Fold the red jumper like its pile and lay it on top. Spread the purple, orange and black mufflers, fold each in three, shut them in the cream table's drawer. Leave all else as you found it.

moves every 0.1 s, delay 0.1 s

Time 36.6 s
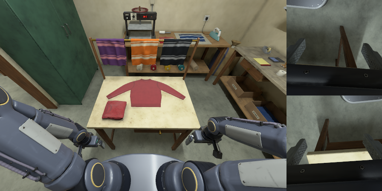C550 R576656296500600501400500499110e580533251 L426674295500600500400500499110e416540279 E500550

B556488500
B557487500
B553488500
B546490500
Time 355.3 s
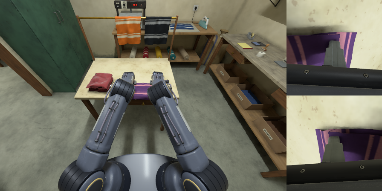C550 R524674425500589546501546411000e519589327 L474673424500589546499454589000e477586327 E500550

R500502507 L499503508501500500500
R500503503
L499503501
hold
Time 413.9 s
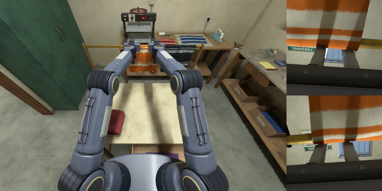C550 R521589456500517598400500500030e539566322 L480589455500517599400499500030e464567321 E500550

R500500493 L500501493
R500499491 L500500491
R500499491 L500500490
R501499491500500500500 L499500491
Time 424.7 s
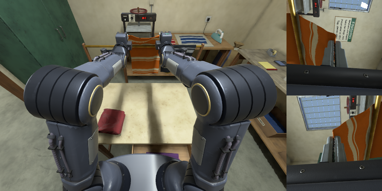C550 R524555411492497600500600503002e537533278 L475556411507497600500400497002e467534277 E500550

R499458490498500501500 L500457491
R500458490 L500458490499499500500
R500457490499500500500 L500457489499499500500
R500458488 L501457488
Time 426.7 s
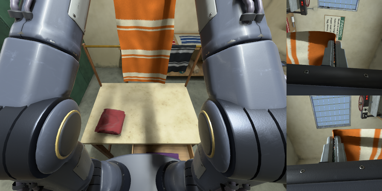C550 R524490388492500600500600500002e532531262 L476490388506500600500400500002e466530262 E500550

hold
hold
hold
hold
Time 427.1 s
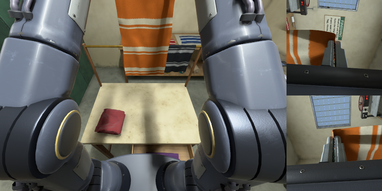C550 R524490388492500600500600500002e532531262 L476490388506500600500400500002e466530262 E500550

hold
hold
hold
hold
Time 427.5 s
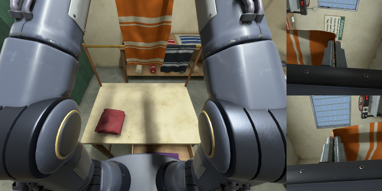C550 R524490388492500600500600500002e532531262 L476490388506500600500400500002e466530262 E500550

hold
hold
B499499500
B493493500
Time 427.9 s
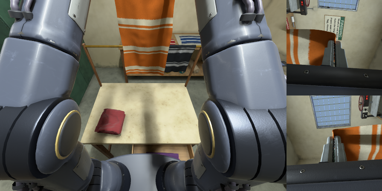C550 R524490388492500600500600500002e532531262 L476490388506500600500400500002e466530262 E500550

R501499498 B484482500
B474472500
B466464500
B461458500
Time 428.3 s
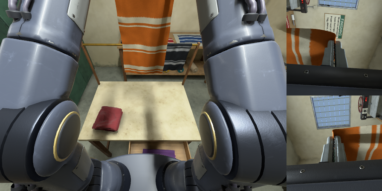C550 R525490387492500600500600500002e533531261 L476490387506500600500400500002e467530260 E500550

B460456500
B461458500
B464463500
B472470500
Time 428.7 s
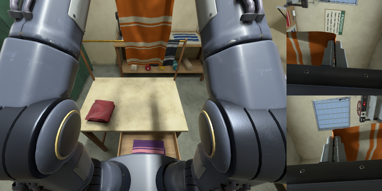C550 R524490388492500600500600500002e532531263 L476490388506500600500400500002e465530262 E500550

B480478500
B491490500
hold
hold
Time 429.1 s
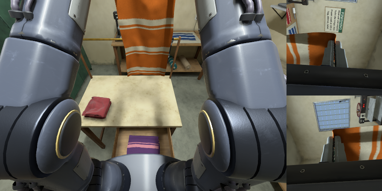C550 R524490388492500600500600500002e532531263 L475490388506500600500400500002e465530262 E500550

hold
hold
hold
hold
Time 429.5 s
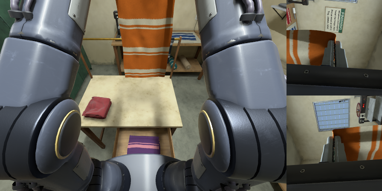C550 R524490388492500600500600500002e532531262 L476490387506500600500400500002e466530262 E500550

hold
hold
hold
hold
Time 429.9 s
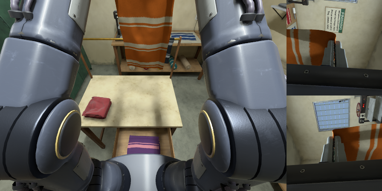C550 R524490388492500600500600500002e533531262 L476490388506500600500400500002e466530262 E500550

hold
L500499498
hold
hold
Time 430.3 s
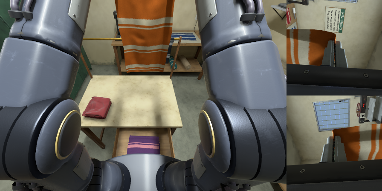C550 R524490388492500600500600500002e533531262 L476490387506500600500400500002e466530262 E500550

hold
hold
hold
hold
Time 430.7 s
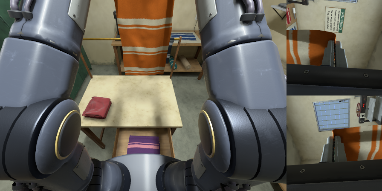C550 R524490388492500600500600500002e533531262 L476490387506500600500400500002e466530262 E500550

hold
hold
hold
hold
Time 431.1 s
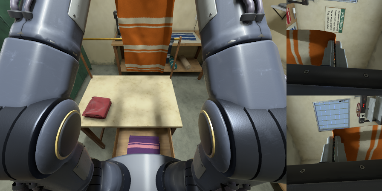C550 R524490388492500600500600500002e533531262 L476490387506500600500400500002e466530262 E500550

hold
hold
hold
hold
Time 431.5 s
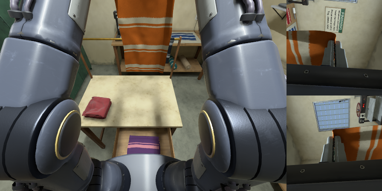C550 R524490388492500600500600500002e533531262 L476490387506500600500400500002e466530262 E500550

hold
hold
hold
hold
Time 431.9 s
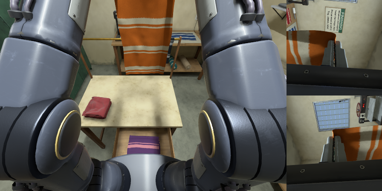C550 R524490388492500600500600500002e533531262 L476490387506500600500400500002e466530262 E500550

hold
hold
hold
hold
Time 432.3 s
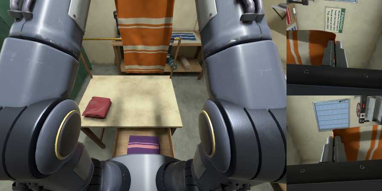C550 R524490388492500600500600500002e533531262 L476490387506500600500400500002e466530262 E500550

hold
hold
hold
hold
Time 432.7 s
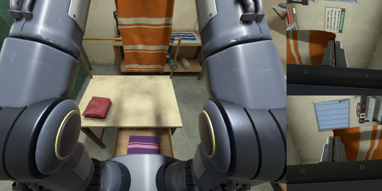C550 R524490388492500600500600500002e533531262 L476490387506500600500400500002e466530262 E500550

hold
hold
hold
hold
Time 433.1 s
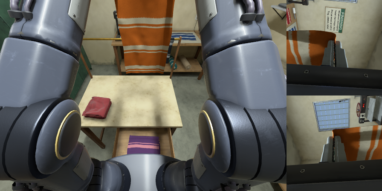C550 R524490388492500600500600500002e533531262 L476490387506500600500400500002e466530262 E500550

hold
R500505505 L500505505
R501512513 L500512514
R501519523499500500500 L500520523499500500500
R501523527 L500524527
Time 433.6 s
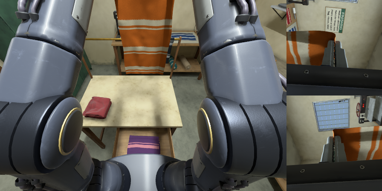C550 R524494392492500600500600500002e532531266 L476494392506500600500400500002e467531266 E500550

R500525528 L500525528
R500526528 L500526527
R500527527499500500500 L500527527499500500500
R501528527 L500528527
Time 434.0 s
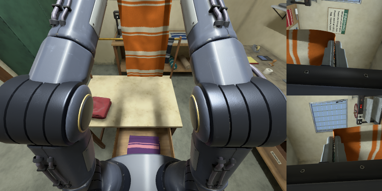C550 R524505405492501600500600499002e532533274 L475505404506501600500400501002e468533274 E500550

R501528526499500500500 L500528527
R500528526 L500528526
R500527525499500500500 L500528525499501500500
R500528525 L500529524
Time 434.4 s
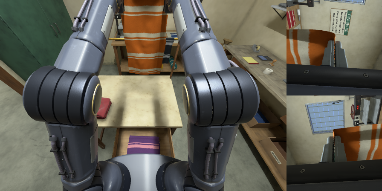C550 R524517417492502600500600498002e531536283 L475517416506502600500400502002e468536283 E500550

R500529524 L500529524499500500500
R500529524499500500500 L500529524
R501530524 L500529524499500500500
R500531524498500500500 L500530524498500500500
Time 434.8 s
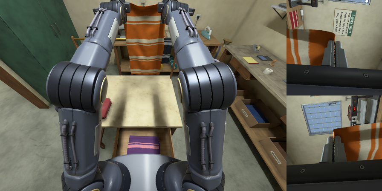C550 R524530428493504600500600496002e532541293 L475530427506503600500400503002e468541292 E500550

R500530524 L501531524
R500531524 L501532524499500500500
R500532523499499500500 L500532523499500500500
R500531521498499500500 L500531521
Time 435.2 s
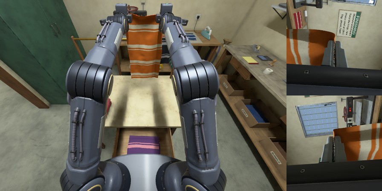C550 R524544439493506600500600494002e533547303 L475544438506506600500400506002e468548302 E500550

R501532519498500500500 L500531519499500500500
R500533518 L500533518498500500500
R499535517498500500500 L500535517498500500500
R500535515498500500500 L500536515497500500500
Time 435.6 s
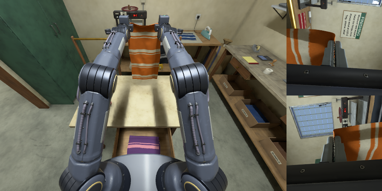C550 R524558448492508599500600492002e533555312 L475558447506508599500400508002e468555311 E500550

R500536512497500500500 L500536512497501500500
R500535510497500500500 L500535510497501500500
R500530507497500500500 L500529507497500500500
R500520504498500500500 L501520504
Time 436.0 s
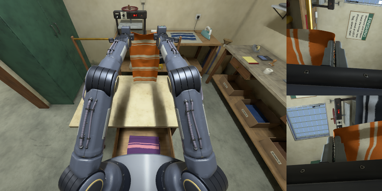C550 R524574454492512599500599488002e534561317 L475574453507512599500401513002e467562317 E500550

R501509501 L500510500
hold
hold
hold
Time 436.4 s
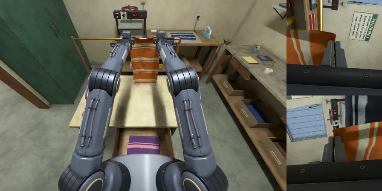C550 R524578455492514599500599486002e534562318 L475578454506513599500401514002e467563317 E500550

R500499498
hold
hold
hold
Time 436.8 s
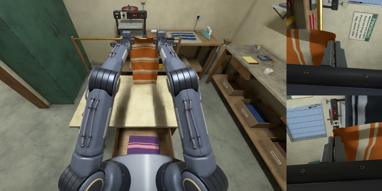C550 R524578455492514599500599486002e534562318 L475578454506513599500401514002e467563317 E500550

hold
hold
hold
hold
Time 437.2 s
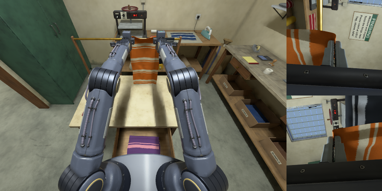C550 R524578455492514599500599486002e534562318 L475578454506513599500401514002e467563317 E500550

hold
hold
hold
hold
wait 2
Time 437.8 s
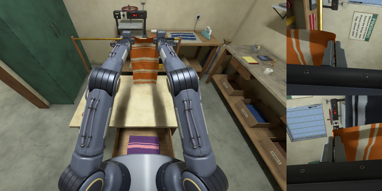C550 R524578455492514599500599486002e534562318 L475578454506513599500401514002e467563317 E500550

hold
hold
R501503490498500500500 L498502491498500500500
R503507481496500500500 L497507482496500500500
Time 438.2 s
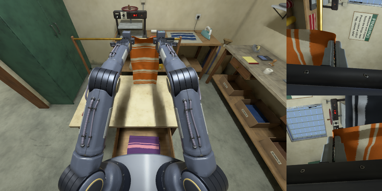C550 R524578454492514599500599486002e534561317 L475578454506514599500401514002e467561316 E500550

R502510472495500500500 L498511472495500500500
R501515467493500500500 L498516466493500500500
R500520465492500500500 L499519464492500500500
R501522465493500500500 L499521466492500500500
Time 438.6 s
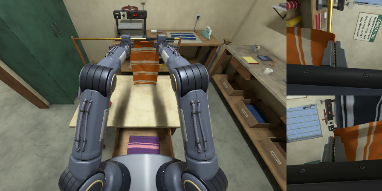C550 R524584443492522597500598478002e536551308 L474584442506522597500402522002e465551307 E500550

R501524467493500500500 L500523468493500500500
R500524469493500500500 L500525468494500500500
R500524469493500500500 L499525469494500500500
R500525469494500500500 L499525469493499500500
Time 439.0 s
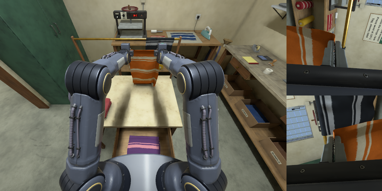C550 R525594429492531595500595468002e537544300 L474594429507531595500405531002e465545300 E500550

R500525470494501500500 L500525470494499500500
R500526470494501500500 L500526470494499500500
R500527470495500500500 L499526470494500501500
R500527471495500500500 L500526471494500501500
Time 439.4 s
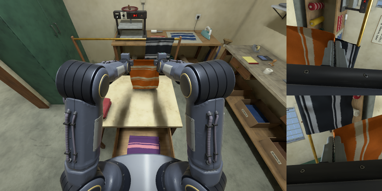C550 R525604418493538592500592462002e536542296 L474604418506538592499408538002e466542295 E500550

R500526472494501499500 L500526472495499500500
R500526471494501499500e500497494 L499527471495499500500
R500527471494500500500e504497496 L499527471495500500500
R501528471494500500500e502498498 L500528471494500500500e498498497
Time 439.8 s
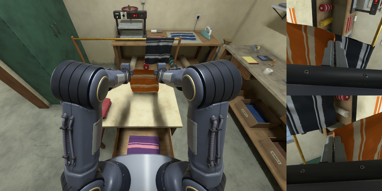C550 R525617404494546588500589454002e538539292 L474617404505546589500411546002e467540291 E500550

R500527472494501500500e498499498 L500527472494499500500e501499498
R500528471494501500500 L500528471494499501500e503500498
R500528471494500499500 L500528471494500501500e503500499
R500528472494500499500 L500528472494500500500e504501501
